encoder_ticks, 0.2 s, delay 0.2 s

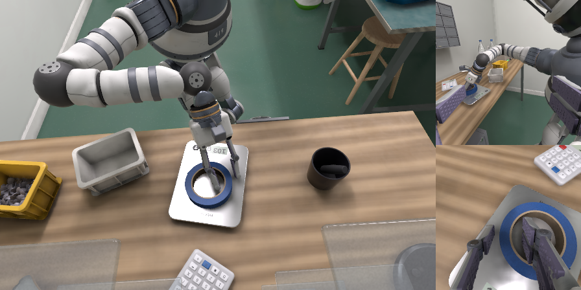R joints 138 78 62 131 57 79 83, 434 -365 427, 55 -26 -79, -43 -90 0, 44. L joints 143 53 58 102 16 -72 80, 330 71 645, -41 -91 -7, -91 41 -4, 120. Torso joints 390. Camera 626 -557 978, -40 37 -84, 74 67 -6
3619,2932,2755,3543,2693,2950,2991,44,3678,2656,2707,3212,2231,1233,2961,120,390

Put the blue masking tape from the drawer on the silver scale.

3725,2929,2825,3562,2831,3058,2948,84,3677,2656,2707,3211,2231,1233,2961,120,390
